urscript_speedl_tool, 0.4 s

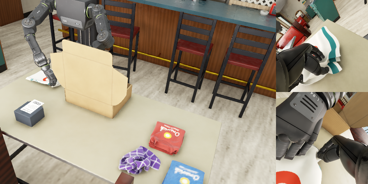R -513 1007 1449, 0 100 0, 83 0 -56, 0, tips 12 34 104, 17 40 105, 3 40 105, -10 37 102, -23 40 92. L -479 1018 1544, -2 100 1, 94 2 -34, 30, tips 12 -16 104, 17 -59 105, 3 -59 105, -11 -59 102, -23 -60 92. Base. Camera 1031, 5 58 82, 100 -9 0

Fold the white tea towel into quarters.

speedl(in_tool([0.000, 0.000, 0.000, 0.00, 0.00, 0.00]), a=5) # right
rq_move(255) # right
set_thumb([0.000, 0.000, 0.000]) # right
set_index([0.000, 0.000, 0.000]) # right
set_middle([0.000, 0.000, 0.000]) # right
set_ring([0.000, 0.000, 0.000]) # right
set_little([0.000, 0.000, 0.000]) # right
speedl(in_tool([0.001, -0.014, 0.000, 0.00, 0.00, 0.00]), a=5) # left
rq_move(193) # left
set_thumb([-0.001, -0.004, 0.000]) # left
set_index([0.000, 0.012, 0.000]) # left
set_middle([0.000, 0.015, 0.000]) # left
set_ring([0.000, 0.015, 0.000]) # left
set_little([0.000, 0.015, 0.000]) # left
set_base([0.000, 0.000, 0.000])
